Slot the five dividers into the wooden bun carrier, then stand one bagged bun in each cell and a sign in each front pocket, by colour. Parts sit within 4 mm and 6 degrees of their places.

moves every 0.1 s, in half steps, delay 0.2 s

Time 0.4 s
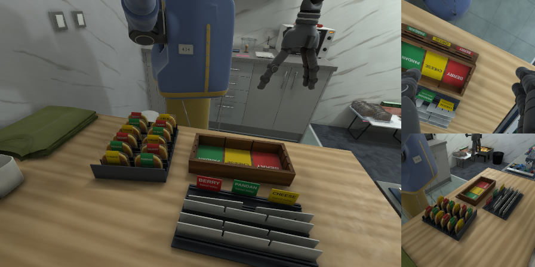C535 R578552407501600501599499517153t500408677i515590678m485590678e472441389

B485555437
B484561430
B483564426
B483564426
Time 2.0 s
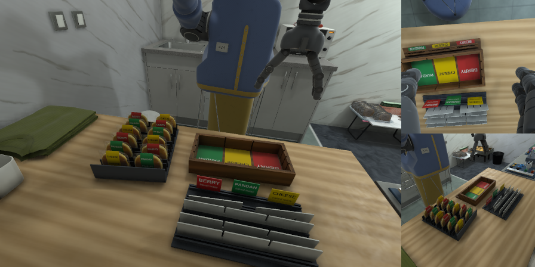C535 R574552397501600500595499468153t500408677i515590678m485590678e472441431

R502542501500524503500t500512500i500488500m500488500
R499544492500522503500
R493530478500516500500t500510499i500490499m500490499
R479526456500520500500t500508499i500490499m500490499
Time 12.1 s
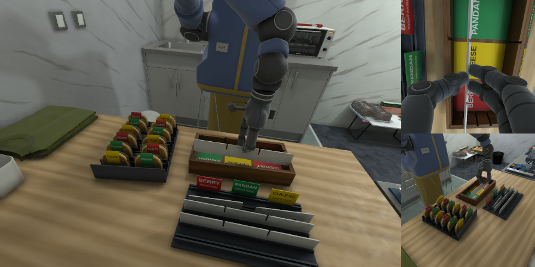C535 R543597373498600507516493598000t500490676i515509678m485509677e475446427

R498534503500500497500
R499534502500500497500
R500528500
R502520501498500499500
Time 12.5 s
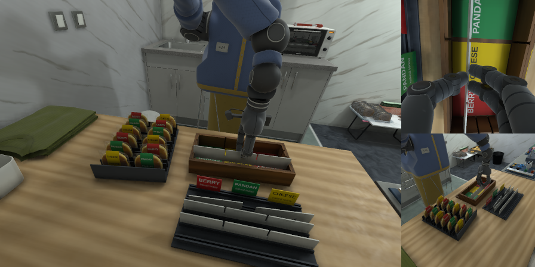C535 R543603373500600507516493598000t500490676i515509678m485509677e473449425

R503510502
R503504502
hold
hold
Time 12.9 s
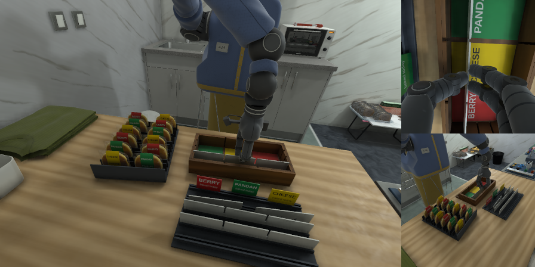C535 R543607373500600507516493599000t500490676i515509678m485509677e472453423

R502498501
hold
Rt500515493i500487494m500488495
Rt500505498i500496498m500496498
Rt500499500i500501500m500501500
Rt500498500i500502500m500502500
Rt500497500i500503500m500503500
Rt500496500i500504500m500504500
Rt500495500i500505500m500505500
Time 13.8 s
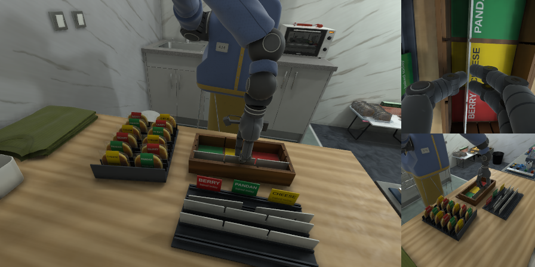C535 R543607373501600506516494599002t500487676i515511678m485511678e472453423

hold
Ri500503500
hold
R502494501
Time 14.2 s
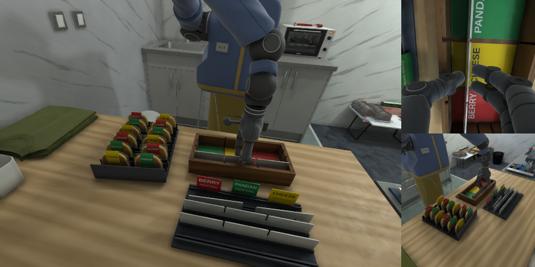C535 R543607373501600506516494599012t500482676i515516678m485516678e472453423

R502474501500502500500e501488508
R502452497500510500500e497478515
R500450478500532500500e487490508
R496462461500552500500
R492480448500568500500
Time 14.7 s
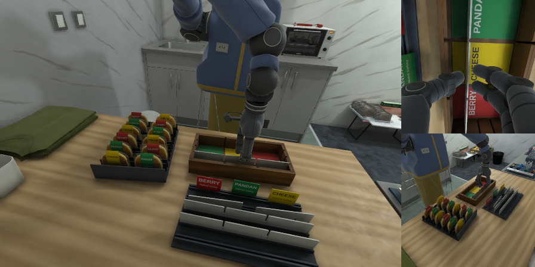C535 R543601372501600506521494598012t500482676i515517678m485517678e471449426

R495488445500574500500
R495494448499576502500e482540480
R497496452499574502500e487538481
R496496453499574502500e487542481
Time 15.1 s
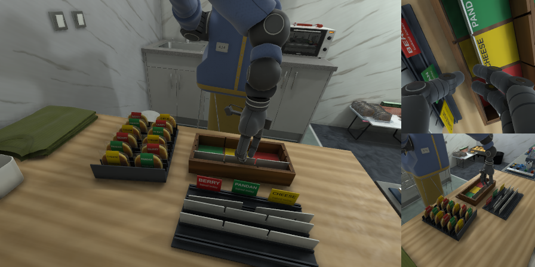C535 R541597361504600506565493576012t500482676i515517678m485517678e465456423

R495498455499574502500e484546481
R495498455499576502500e488544482
R495500458499576502500e491542481
R498498457499574502500
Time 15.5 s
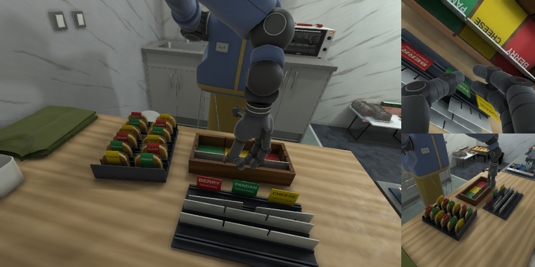C535 R539597351506600503595494532012t500482676i515517678m485517678e462464420

R497498459499574502500
R498498457499576502500
R495498458499576502500e507538483
R498498457499574502500e514534483
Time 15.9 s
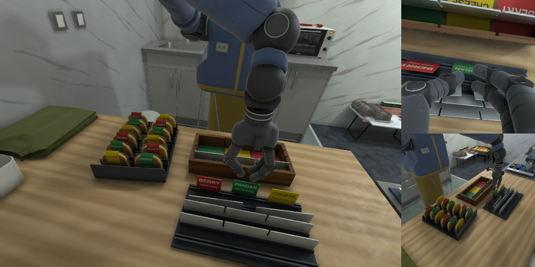C535 R538597343506600500599494485012t500482676i515517678m485517678e461470417

R498498457498574503500e514536483
R497498456499574502500e518540481
R496500453499576502500e520542482
R497498452499576502500e528542481
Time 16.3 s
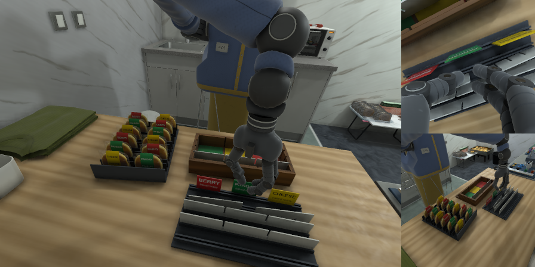C535 R537597333504600497572495431012t500482676i515517678m485517678e463479413

R497502452499574502500e534542480
R495504448499574502500e541542480
R496508446499574502500
R497516452499566502500
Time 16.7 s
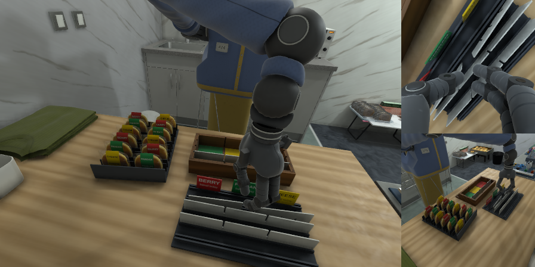C535 R536597324502600496532496405012t500482676i515517678m485517678e467485410

R496526463499554502500
R499518480499530502500
R501506496497510500500
R503496502
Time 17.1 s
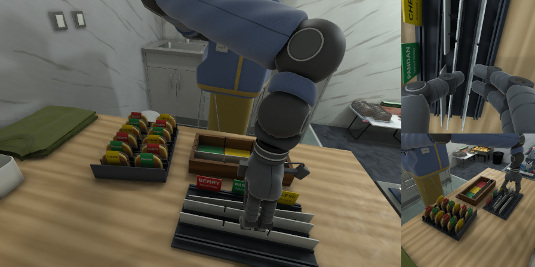C535 R534602313500600497481497402012t500482676i515517678m485517678e476495406

hold
hold
hold
hold
